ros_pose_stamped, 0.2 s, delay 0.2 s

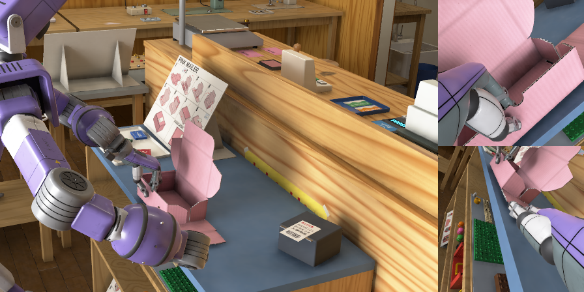R 400 -403 800, 11 21 -97, 45 86 24, 30, tips 56 104 74, 27 143 97, 5 154 102, -17 145 98. L 431 -38 852, 8 -2 -100, -98 17 -9, 0, tips 16 -39 123, 21 -52 126, 5 -49 124, -12 -47 122. Base. Camera -124 -1613 1670, 41 83 -37, 90 -43 3
right_pose: {position: {x: 0.4000, y: -0.4026, z: 0.8004}, orientation: {x: 0.234, y: 0.965, z: 0.118, w: 0.029}}
right_gripper: {position: 0.0299}
right_thumb: {thumb_x: 0.0558, thumb_y: 0.1036, thumb_z: 0.0744}
right_index: {index_x: 0.0270, index_y: 0.1431, index_z: 0.0971}
right_middle: {middle_x: 0.0047, middle_y: 0.1538, middle_z: 0.1019}
right_ring: {ring_x: -0.0173, ring_y: 0.1446, ring_z: 0.0978}
left_pose: {position: {x: 0.4314, y: -0.0375, z: 0.8523}, orientation: {x: -0.643, y: 0.764, z: -0.036, w: 0.024}}
left_gripper: {position: 0.0000}
left_thumb: {thumb_x: 0.0158, thumb_y: -0.0392, thumb_z: 0.1234}
left_index: {index_x: 0.0215, index_y: -0.0518, index_z: 0.1257}
left_middle: {middle_x: 0.0050, middle_y: -0.0493, middle_z: 0.1242}
left_ring: {ring_x: -0.0121, ring_y: -0.0466, ring_z: 0.1216}
base: {forward: 0.0000, left: 0.0000, turn_left: 0.000}

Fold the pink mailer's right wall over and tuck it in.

right_pose: {position: {x: 0.3706, y: -0.4000, z: 0.7726}, orientation: {x: 0.261, y: 0.958, z: 0.117, w: 0.032}}
right_gripper: {position: 0.0298}
left_pose: {position: {x: 0.4434, y: -0.0358, z: 0.8788}, orientation: {x: -0.637, y: 0.767, z: 0.034, w: -0.069}}
left_thumb: {thumb_x: 0.0158, thumb_y: -0.0732, thumb_z: 0.1054}
left_index: {index_x: 0.0180, index_y: -0.0253, index_z: 0.1109}
left_middle: {middle_x: 0.0050, middle_y: -0.0399, middle_z: 0.1189}
left_ring: {ring_x: -0.0120, ring_y: -0.0444, ring_z: 0.1202}
